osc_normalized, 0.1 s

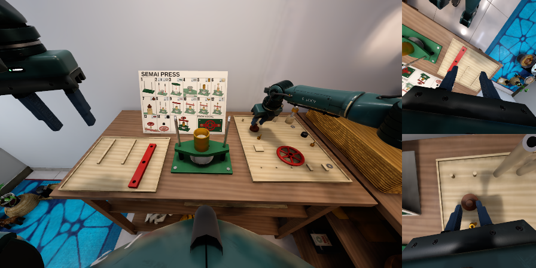R 654 -263 62, 33 5 -94, 18 -98 1, 33. L 327 272 301, 1 1 -100, -31 95 0, 51. Base. Head 2 42. Camera 113 2 465, 74 2 -67, 3 -100 0

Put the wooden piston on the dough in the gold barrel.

[0.010, 0.000, -0.031, 0.000, 0.000, 0.000, 0.40, 0.000, 0.000, 0.000, 0.000, 0.000, 0.000, 0.08, 0.000, 0.000, 0.000, 0.000, 0.000]
